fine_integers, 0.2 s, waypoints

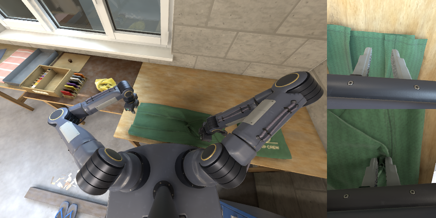R 255 -275 787, -1 0 -100, -97 23 1, 12. L 440 180 863, 0 0 -100, 97 -22 0, 33. Base. Head -2 61. Camera 38 -3 1583, 48 -2 -88, -4 -100 0
25481,-27459,78738,19434,-24613,-34,1245,44050,18046,86300,-24564,-19546,22,3340,0,0,0,-423,10636

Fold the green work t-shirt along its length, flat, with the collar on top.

25458,-27487,78694,19470,-24659,44,945,44043,18056,86302,-24565,-19547,21,3340,-12,-8,3,-440,10632
